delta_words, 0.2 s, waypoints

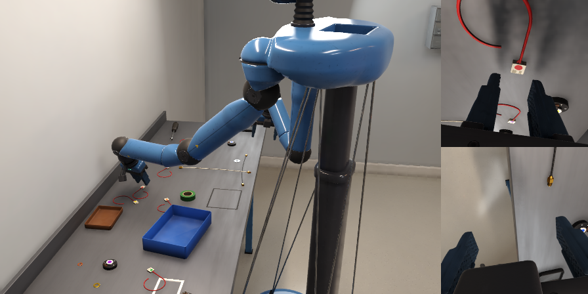R 209 792 2090, -10 95 29, -99 -12 5, 94. L -329 869 1760, 25 87 44, -87 0 49, 34. Base. Camera 907, 0 38 93, 100 0 0

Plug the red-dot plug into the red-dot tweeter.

R right 0 L right 0 tipaway 0 B500500500
